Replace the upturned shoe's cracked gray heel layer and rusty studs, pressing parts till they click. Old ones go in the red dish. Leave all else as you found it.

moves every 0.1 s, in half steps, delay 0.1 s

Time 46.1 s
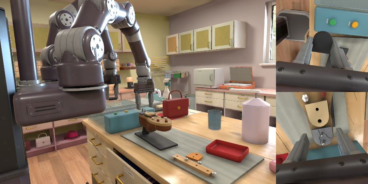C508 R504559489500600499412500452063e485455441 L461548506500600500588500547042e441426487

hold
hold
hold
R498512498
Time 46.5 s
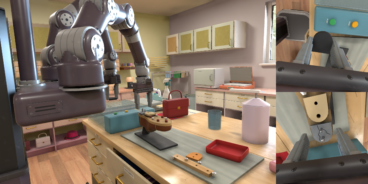C508 R504559489500600499412500452063e485456441 L461548505500600500588500547042e441426487

R500526498
R500530498
R500526498
R500514498
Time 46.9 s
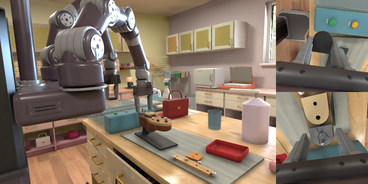C508 R504565490500600499412500452063e485460443 L461548506500600500588500547042e441426487

R499504496
hold
hold
R500498498
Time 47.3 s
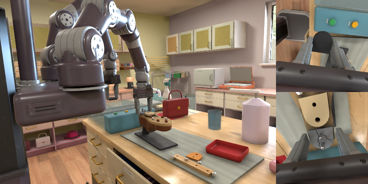C508 R504566489500600499412500452063e485460443 L461548506500600500588500547042e441426487

R500498498500500500460
R500498498500500500460
R500498498502500500460
R500498498502500500490
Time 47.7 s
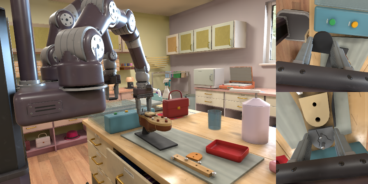C508 R504566490500600500412500452051e485460443 L461548506500600500588500547042e441426487

R499498496500500500490
R499498496500500500490
hold
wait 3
R500488498
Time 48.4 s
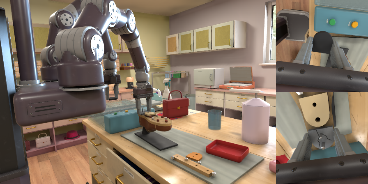C508 R504566490500600500412500452051e485460443 L461548506500600500588500547042e441426487

R500474498
R497462496
R503458493500502500500
R525468474498510500500
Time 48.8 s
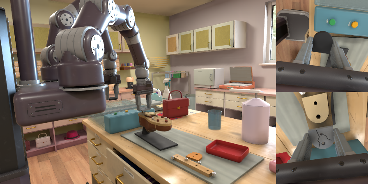C508 R504559489500600500412500453051e485455440 L461548506500600500588500547042e441426487

R552482455500520500500
R571496439500528500500
R581506428500532500500
R583510428500534500500
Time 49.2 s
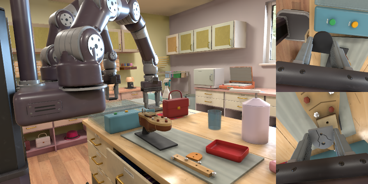C508 R518558477499600500404500471051e493452434 L461548505500600500588500547042e441426487

R581510428498534498500
R581510428498534498500
R583510428500534498500
R583514428500534498500
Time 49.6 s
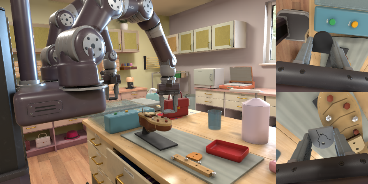C508 R537560462499600500400499497051e504453426 L461548505500600500588500547042e441426487

R581518428500532498500
R580528431500532498500
R578536431500532498500
R578540433500530498500 L498498498
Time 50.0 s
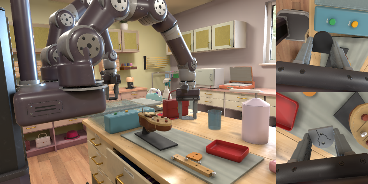C508 R554567447499600500402499522051e515459418 L462548505500600500588500547042e441426487

R578542433500530498500
R576542433500532498500
R576540433500532498500
R575540436500530498500
